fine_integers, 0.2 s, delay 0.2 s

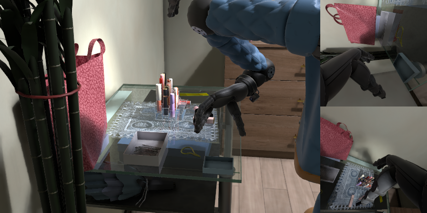R 538 -129 388, 0 0 -100, 100 0 0, 96, tips 17 -13 122, 29 106 124, 6 107 125, -18 107 121. L 348 80 117, -23 73 -64, -93 -37 -9, 96, tips 17 12 122, 29 -106 123, 6 -107 125, -18 -107 121. Camera 20 982 550, 46 -81 -36, -88 -48 -3
53849,-12882,38842,-22204,-22199,25,9600,1683,-1267,12194,2905,10594,12350,560,10698,12462,-1797,10677,12109,34837,7957,11685,-20474,13292,8759,9600,1659,1230,12190,2911,-10648,12330,560,-10710,12480,-1799,-10700,12084

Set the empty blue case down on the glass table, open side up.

done
